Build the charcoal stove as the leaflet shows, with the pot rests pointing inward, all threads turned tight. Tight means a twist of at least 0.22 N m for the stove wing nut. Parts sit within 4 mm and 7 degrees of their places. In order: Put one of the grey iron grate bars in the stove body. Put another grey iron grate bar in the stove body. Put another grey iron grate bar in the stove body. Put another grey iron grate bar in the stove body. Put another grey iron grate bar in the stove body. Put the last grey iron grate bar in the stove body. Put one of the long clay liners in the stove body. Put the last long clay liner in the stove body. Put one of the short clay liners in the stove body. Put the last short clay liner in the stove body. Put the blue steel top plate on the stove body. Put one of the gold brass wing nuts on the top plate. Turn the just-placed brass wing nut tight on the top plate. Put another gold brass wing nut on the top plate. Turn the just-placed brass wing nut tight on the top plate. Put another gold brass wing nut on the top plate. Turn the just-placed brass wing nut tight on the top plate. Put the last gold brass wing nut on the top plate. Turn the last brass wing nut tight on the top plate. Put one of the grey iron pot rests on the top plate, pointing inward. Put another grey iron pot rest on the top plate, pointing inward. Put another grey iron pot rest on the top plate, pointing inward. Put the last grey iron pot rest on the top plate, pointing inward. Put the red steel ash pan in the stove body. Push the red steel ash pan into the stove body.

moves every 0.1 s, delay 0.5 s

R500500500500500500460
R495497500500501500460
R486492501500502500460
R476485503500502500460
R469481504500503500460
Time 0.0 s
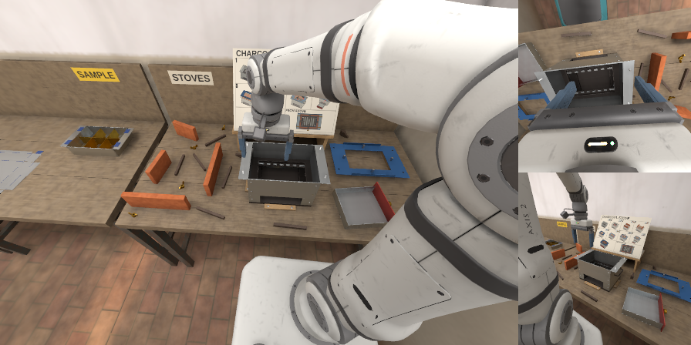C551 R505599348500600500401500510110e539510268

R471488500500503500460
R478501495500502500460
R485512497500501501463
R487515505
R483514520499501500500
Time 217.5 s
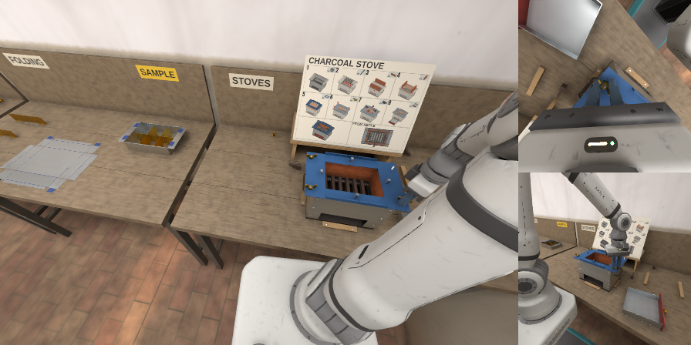C551 R607624324500600500418500443014e552511274

R501500500500543499500
R501500500500555499500
R501500500500557500500
R501500500499557500500
R501500500499557500500
R501500500499558500500
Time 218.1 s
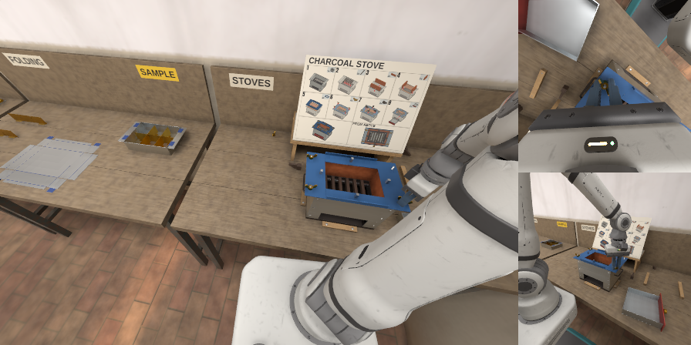C551 R607624324500600500408500461013e552511274

R501500500499556500500
R502500500499543500500
R502500500500529500500
R502500500500522500500
R502500500500520500500
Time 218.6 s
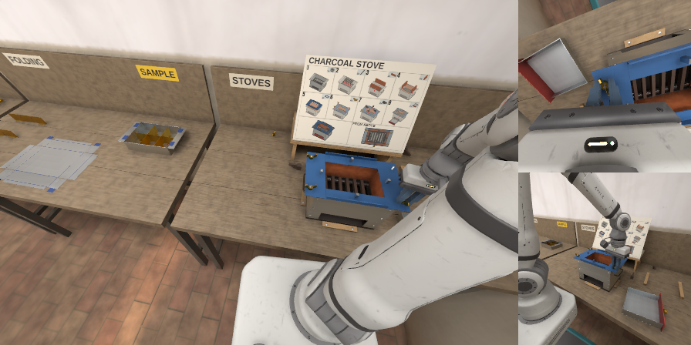C551 R607624324500600500417500556013e552511274

R502500500500520500500
R502500500499522500500
R502500500499535500500
R502500500499548500500
R502500499499556500500
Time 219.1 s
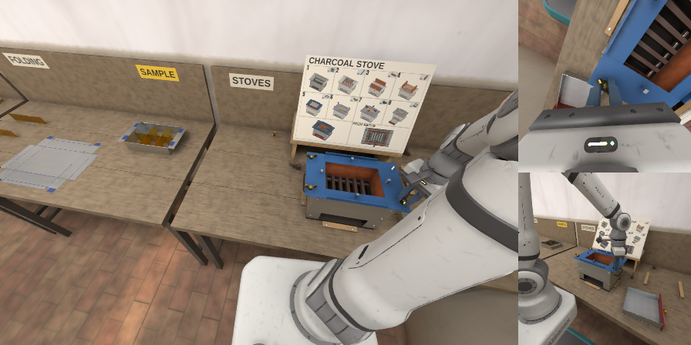C551 R607624324500600500465500594013e552511274

R502500499499556500500
R502500499499547500500
R502500499499535500500
R501500499499528500500
R501500499499523500500
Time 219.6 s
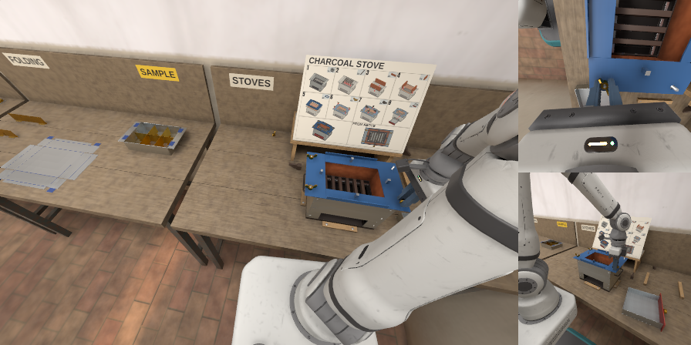C551 R607624324500600500524500597013e552511274

R500500500500495500500
hold
hold
hold
hold
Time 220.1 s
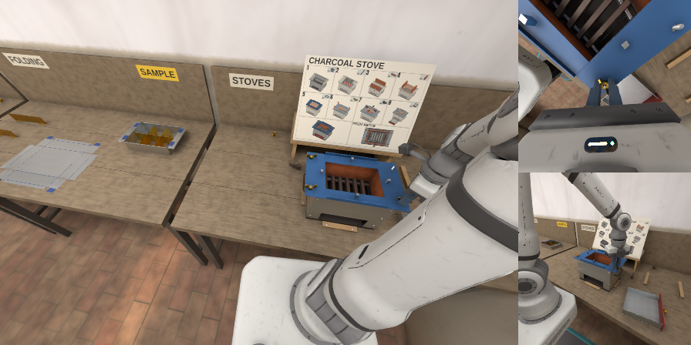C551 R607624324499600500579500561013e552511274

R501500500500499500513
hold
hold
hold
hold
hold
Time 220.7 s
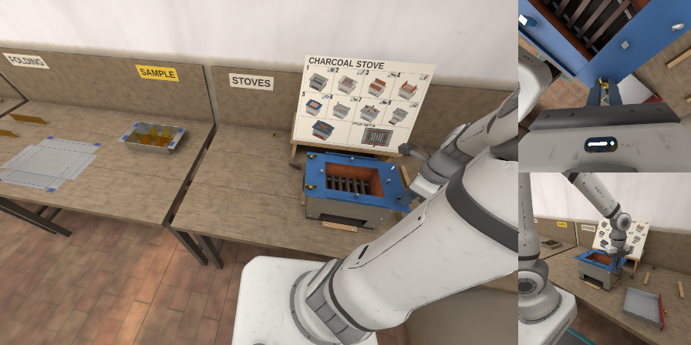C551 R607624324499600500574500567013e552511274

R499489500
R497479501500500500504
R490472508500497500500
R481473516499493500500
R471477525499489499500
R463482530499487499500
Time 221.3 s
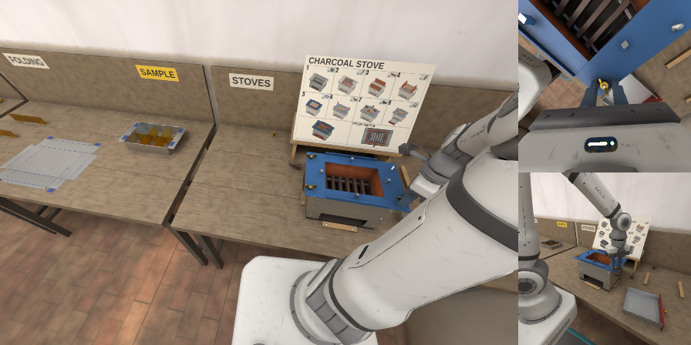C551 R607624324499600500574500567026e552511273

R460485533499486499500
R459486534499486499500
R459488534500487499500
R458491534500488499500
R458495535500488500500
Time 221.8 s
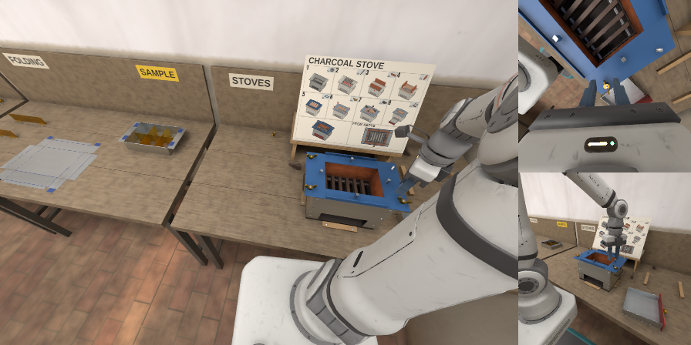C551 R598611332501600499566500575030e545510269

R457499535499489500500
R457503534499490500500
R457505534500490499500
R458508534500491500500
R458510534500492500500
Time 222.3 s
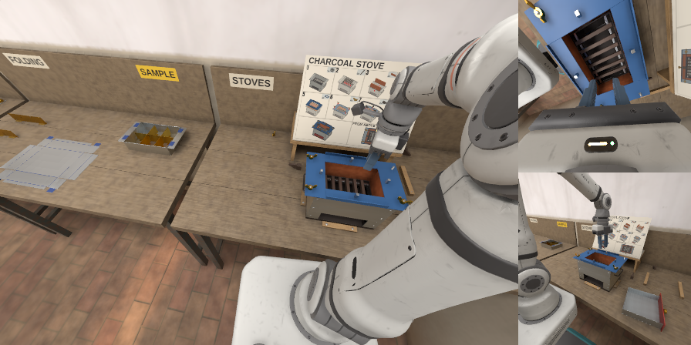C551 R577605349504600498547500588030e544510272

R458512534500492500500
R458512534501492500500
R459512535501490499500
R461512537500487499500
R464512540500484499500
